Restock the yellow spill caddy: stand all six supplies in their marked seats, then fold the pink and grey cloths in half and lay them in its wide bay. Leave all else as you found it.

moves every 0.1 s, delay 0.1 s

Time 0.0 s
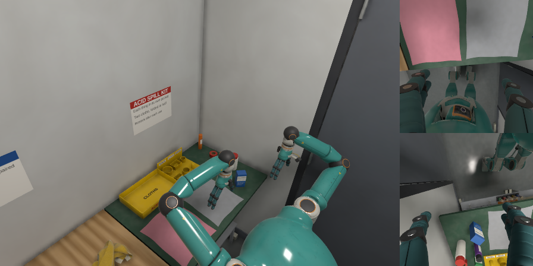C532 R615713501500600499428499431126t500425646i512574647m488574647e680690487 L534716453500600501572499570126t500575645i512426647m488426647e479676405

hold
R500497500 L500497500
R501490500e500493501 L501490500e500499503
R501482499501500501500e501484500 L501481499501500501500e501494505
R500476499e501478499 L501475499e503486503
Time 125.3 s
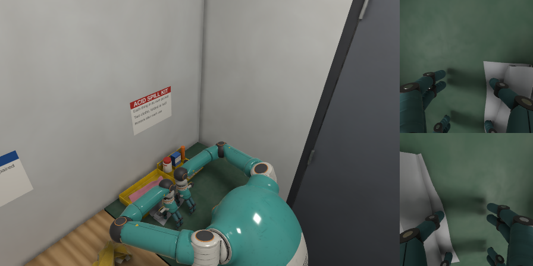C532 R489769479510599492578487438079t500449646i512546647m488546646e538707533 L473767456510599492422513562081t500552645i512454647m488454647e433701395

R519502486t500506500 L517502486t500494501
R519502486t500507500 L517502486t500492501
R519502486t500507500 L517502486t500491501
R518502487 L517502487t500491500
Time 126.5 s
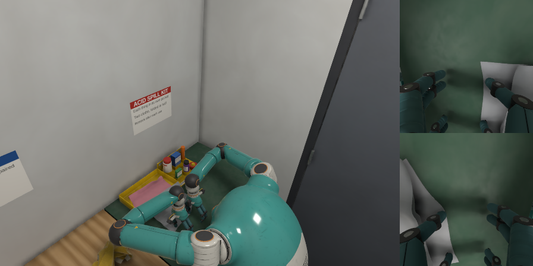C532 R503769468511599491578486439074t500454645i512546647m488546646e539709533 L486767446511599492422514562072t500544646i512454647m488454647e433703393

Rt500502501 Lt500501500
hold
Lt500501500
R501502500t500501500 Lt500501500
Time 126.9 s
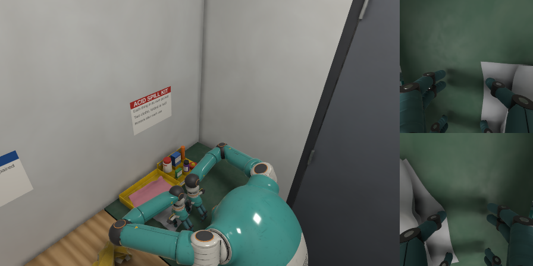C532 R503769468511599491578486439074t500454646i512546647m488546646e539709533 L486767446511599491422514561073t500545645i512454647m488454647e433703393

Lt500502500
hold
Lt500502500
Rt500501500 Lt500502500
Lt500503500
R500499500t500501500
R499494501500500500500t500499500
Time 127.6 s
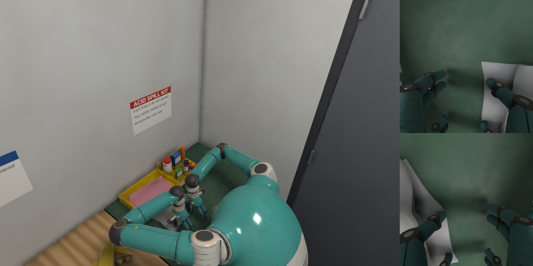C532 R503769468511599491578486439074t500454646i512546647m488546646e540709533 L486767446511599491422514561074t500545645i512454647m488454647e433703393

R496484502 Lt500503500
R491473505501500501500 Lt500504501
R482471508503500503500
R470478513505500505500
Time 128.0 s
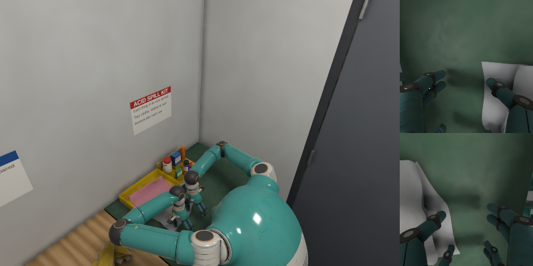C532 R501762469510599492578487439075t500453646i512546647m488546646e539705533 L486767446511599491422514561075t500546645i512454647m488454647e433703393

R461487516505500507500 Lt500504500
R455493519506500508500
R454497520507500509500
R453498520507500509500 Lt500505500
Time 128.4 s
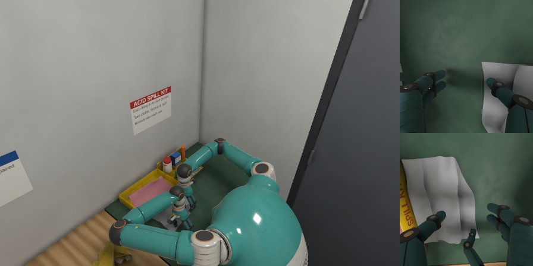C532 R485755476501600500578499438075t500453646i512546647m488546646e534699531 L486767446511599491422514561075t500546646i512454647m488454647e433703393

R453498520506500509500
R453497520506500509500
R455498519507501509500e487493490 Lt500505499
R460500516506501508500e488494490
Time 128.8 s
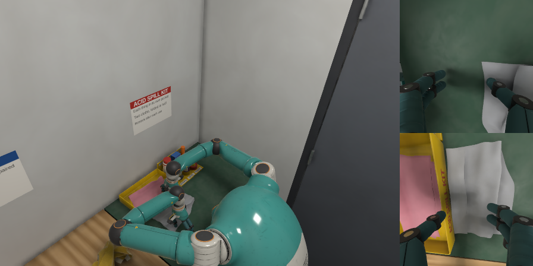C532 R465754486488599510578515439075t500453646i512546647m488546646e529697527 L487767446511599491422514561075t500546646i512454647m488454647e433703393

R470503513504500506500 Lt500506499
R482507508503499504500
R493509503501500502500 Lt500503500
hold
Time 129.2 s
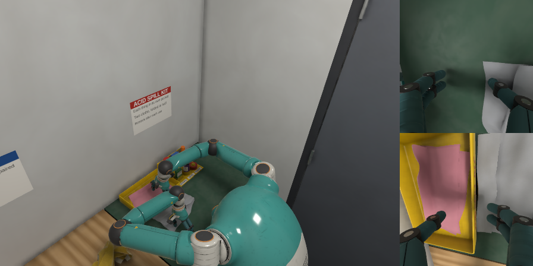C532 R452755492480597517576526440075t500453646i512546647m488546646e524696523 L486767446511599491422514562077t500549645i512454647m488454647e433703393

R500501500500500501500
Lt500502501
hold
R499502499 Lt500501501
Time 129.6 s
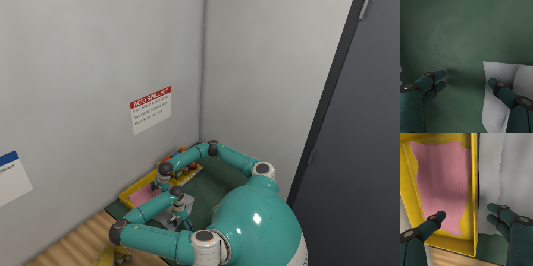C532 R451757492479596517575527440075t500453646i512546647m488546646e525697523 L486767446511599491422514561078t500549645i512454647m488454647e433703393

R496506496
R493511493 Lt500501500
R491515491 Lt500501500
R490516490
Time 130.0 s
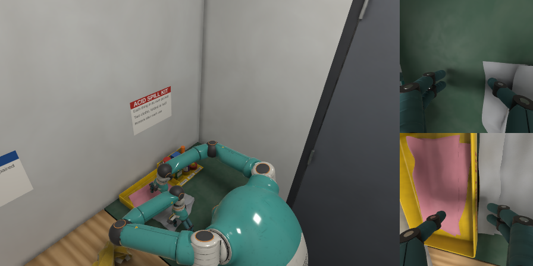C532 R450759490479596517575527440075t500453646i512546647m488546646e523698522 L486767446511599491422514561077t500548646i512454647m488454647e433703393

R492514491
R495509494 Lt500501500
Lt500501500
R499501500 Lt500500499
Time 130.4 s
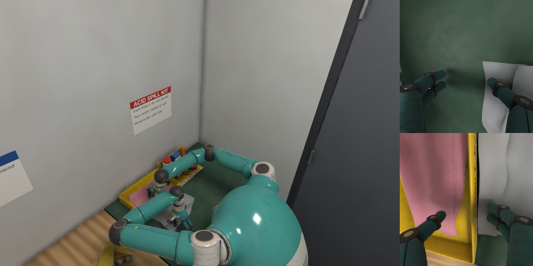C532 R446765487479596517575527440075t500453646i512546647m488546646e520702518 L486767446511599492422514561077t500548646i512454647m488454647e433703393

Lt500499500
hold
R500501500
R500502500 L500502500
R499504501
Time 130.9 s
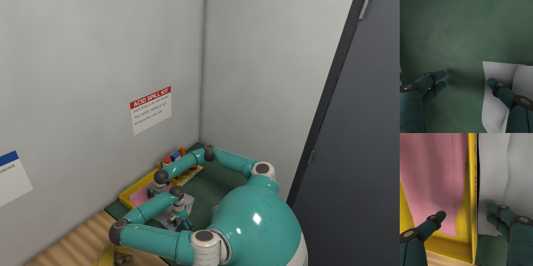C532 R446765486479596517575527440075t500453646i512546647m488546646e520702518 L486767446511599491422514561076t500548645i512454647m488454647e433703393

R499504501
R499503501
R499503500 L501503500
R499503500
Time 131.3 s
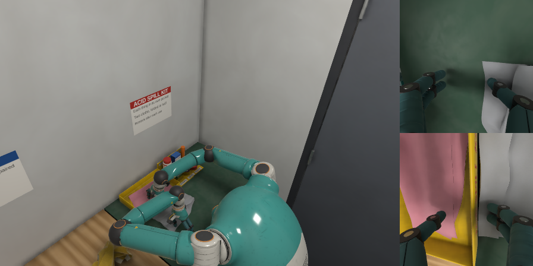C532 R446766487479596517575527440075t500453646i512546647m488546646e520703517 L486767446510599492422513561076t500547645i512454647m488454647e433703393

R500503501 L501502499
R500503501
L500502500
hold
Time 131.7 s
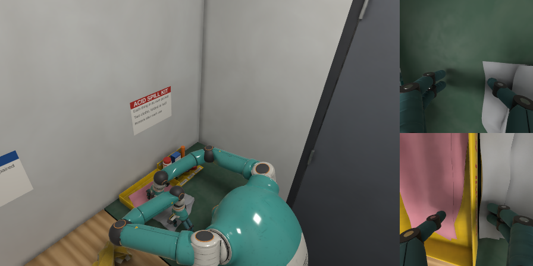C532 R446767487479596517576527440075t500453646i512546647m488546646e520703517 L486767446510599492422513561077t500548645i512454647m488454647e433703393

hold
L503502498t500499501
Ri500501500 L506502495
L510502492
L514502488t500495500
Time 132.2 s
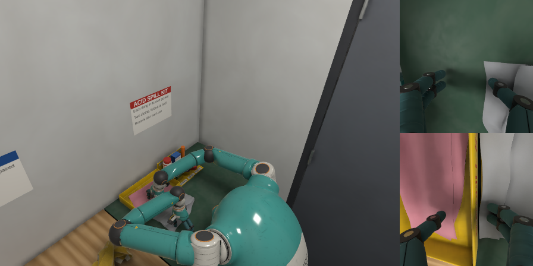C532 R446767487479596517576527440075t500453646i512546646m488546646e519703517 L487767445510599492422513561079t500550646i512454647m488454647e433703393

Rm500501501 L517502485t500494500
L517502485t500493500
L517502485t500493500
L517501485t500493500
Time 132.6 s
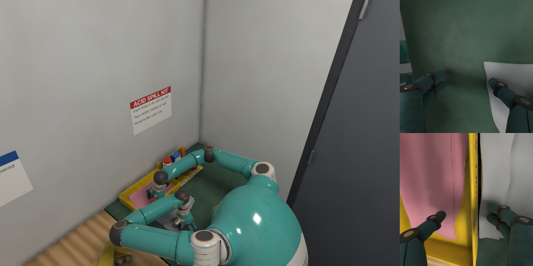C532 R446767487479596516576527440075t500453646i512546646m488546647e520703517 L493767440510599492422513562079t500550646i512454647m488454647e433704393

L517501485t500493500
L515501486
L511501490
Rm500501500 L507501494
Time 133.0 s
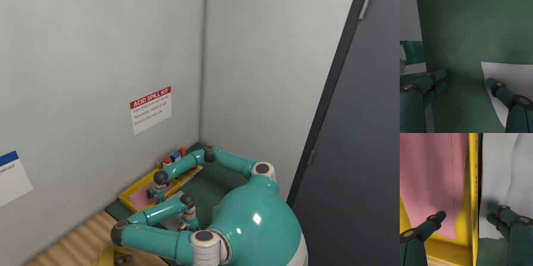C532 R446767487479596516576527440075t500453646i512546646m488546647e520703517 L500767434511599492422513562074t500546646i512454647m488454647e433706394

Ri500501501 L504501496t500497500
Lt500497500
R500503500
hold
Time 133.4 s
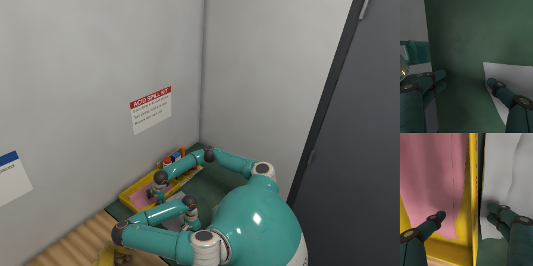C532 R446767487479596516576527440076t500453646i512546647m488546647e520703517 L502767433511599492422513562076t500547645i512454647m488454647e434707395

R500502501i500501500 L501500500
R501498502 L501495503
R504493505 L501490508
R510489511 L502489520
R516489519m500499500 L504490533t500502500e509490527
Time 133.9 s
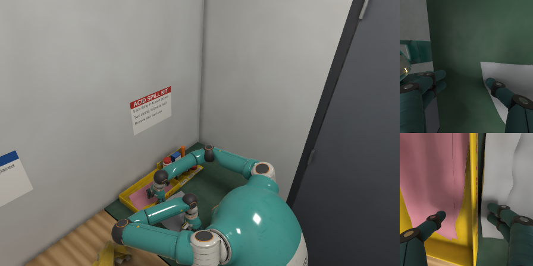C532 R446766488479596517576527440076t500453646i512546647m488547647e520702518 L502765434511599491422514561073t500544646i512454647m488454647e434706397

R522493526i500499500 L505495543500500501500t500503500
R527497532499500499500 L506499549501500501500t500503500
R529500533 L506501551501500501500
R529501533 L506501550501500501500
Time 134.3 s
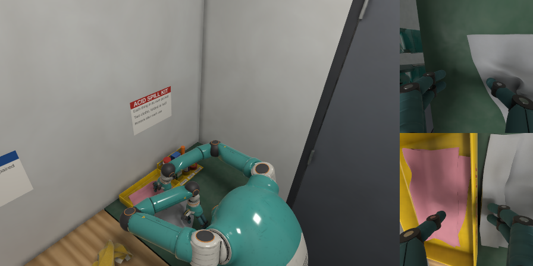C532 R455762498479596517576527440076t500453646i512546647m488546647e530700528 L504762451510599491422514562075t500546646i512454647m488454647e439703410

R525503529 L505503544501500501500
R520505524500500499500 L504505537
R514507516 L503507527502500501500
R509507510 L502507517
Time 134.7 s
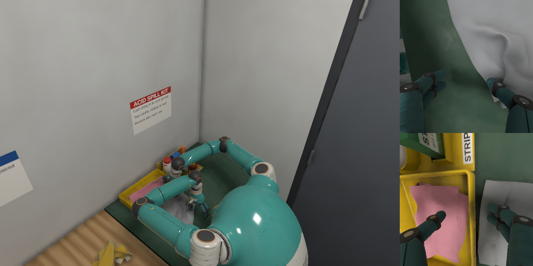C532 R467763511480597516576526440076t500453646i512546647m488546647e543700537 L507763470510599491422513562075t500547646i512454647m488454647e448704423

L501505508
R501501501
hold
hold
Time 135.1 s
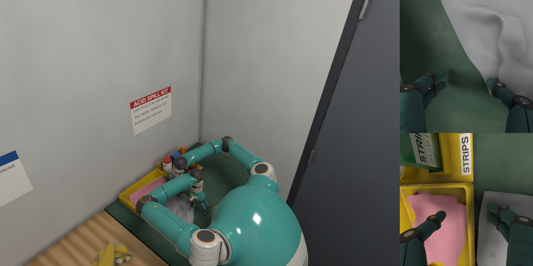C532 R469765513480597516576526440076t500453646i512546647m488546647e546700538 L508765475509599493422511562075t500547646i512454647m488454647e450704425

R500501500 L500501500
R500503500 L499503500
R500505500 L499504501
R499506500 L498505501
R499505500 L499505501
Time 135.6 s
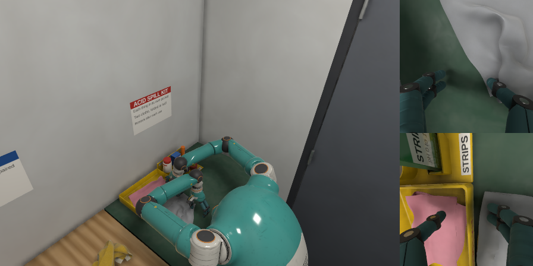C532 R469766513480597516576525440076t500453646i512546647m488546647e546701538 L507766475509599493422511562075t500547646i512454647m488454647e450705425

R499504500
R499504501 L500503500t500501500
Ri500501500
L500503500t500502500
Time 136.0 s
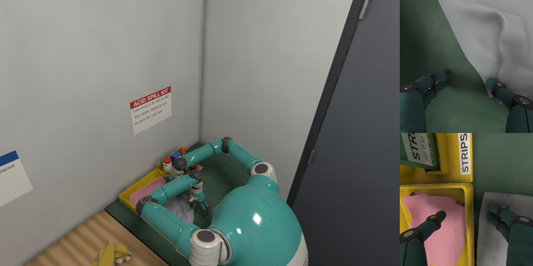C532 R469767513481597516576525440075t500453646i512546647m488546647e545701538 L507767476508599493422511562075t500546645i512454647m488454647e450705425

hold
hold
R500502501
Lt500503501
R499503501
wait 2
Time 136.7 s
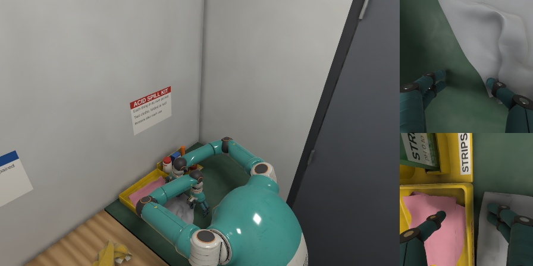C532 R469767513481597516576525440075t500453646i512546646m488546646e545702538 L507767476508599494422510562075t500546646i512454647m488454647e450705425

L502503499t500503500
L506503498
L513503497t500503500
L519502496
L522502494t500497501
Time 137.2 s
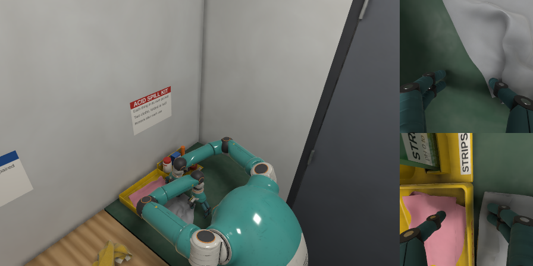C532 R469767513481597516576525440076t500453646i512546646m488546646e545702538 L509767475508600494422510561080t500552645i512454647m488454647e451705426

L522502493t500495501
L522502492t500493501
Ri500501501 L522502491t500491500
L521502489t500490500
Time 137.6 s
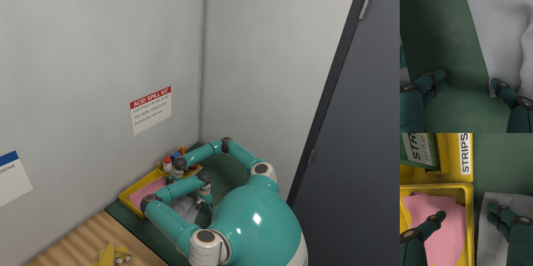C532 R469767513481597516576525440076t500453646i512546646m488546646e545702538 L518767472508600494422510561083t500554645i512454647m488454647e454706429

L520502488t500489500
L520502488t500490500
Ri500501500 L518502488
L514502491t500493500
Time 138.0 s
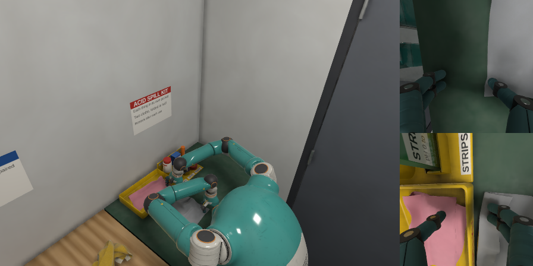C532 R469767513481597516576525440076t500453646i512546647m488546646e545701538 L526767468508599494422510562076t500548645i512454647m488454647e458707432

L510502494
L505502496
hold
hold
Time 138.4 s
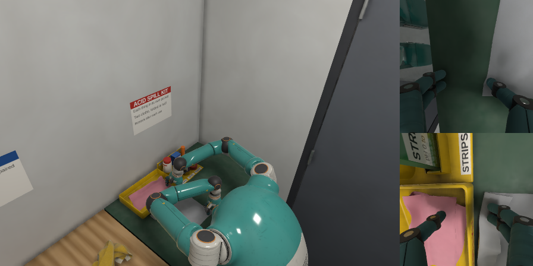C532 R469767513481597516576525440076t500453646i512546646m488546646e545701538 L530767466508599494422510562075t500546645i512454647m488454647e459708433

R500497500 L501495499t500495501
R500490500 L500488499t500497500i500504500m500504500
R500477501 L494480499t500501500i500505500m500505500
R502469500500500500500t500503500i500496500m500496500 L485478499t500503500i500505500
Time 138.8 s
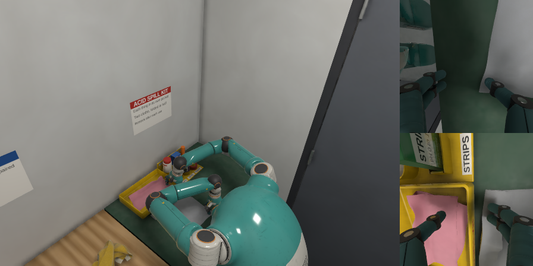C532 R469764513481597516576525440076t500453646i512547647m488546647e545701538 L530764465509599493422511562070t500543646i512456647m488456647e459707433

R506473496499500499500t500504500i500495500m500495500 L470485497500500501500i500505500m500505500
R511482492498500497500m500495500 L456494496501500502500t500497500i500501500m500501500
R520493486496500495500t500504500i500495500m500495500 L448499496t500491500i500503500m500504500
R527501480494500493500t500501500i500499500m500499500 L446499496501500501500t500495500i500502500m500502500
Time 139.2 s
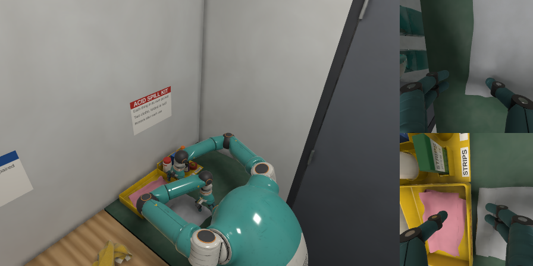C532 R472754511483598514577522440068t500457646i512542647m488541647e546695539 L515758464507600494422509562066t500543646i512460647m488460647e451702426

R533506477494500492500t500504500i500497500m500497500 L446499495501500502500i500503500m500503500
R533507477494500492500t500503500i500497500m500498500 L446499495501500502500i500501500m500501500
R530509479494500492500t500504500i500496500m500496500e506502502 L446499495501500502500
R525511482495500493500t500501500i500498500m500499500 L446499496501500502500
